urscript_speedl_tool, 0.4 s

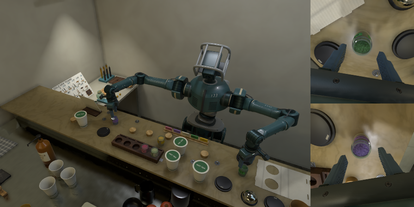R -331 964 1233, 1 100 0, 13 -1 99, 64. L 489 965 756, 0 100 1, -92 1 -39, 64. Base. Camera 1063, -1 58 81, 100 2 0

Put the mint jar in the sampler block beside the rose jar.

speedl(in_tool([0.000, 0.000, 0.000, 0.00, 0.00, 0.00]), a=5) # right
rq_move(107) # right
speedl(in_tool([-0.001, -0.001, 0.031, 0.00, -0.01, 0.00]), a=5) # left
rq_move(107) # left
set_base([0.000, 0.000, 0.000])
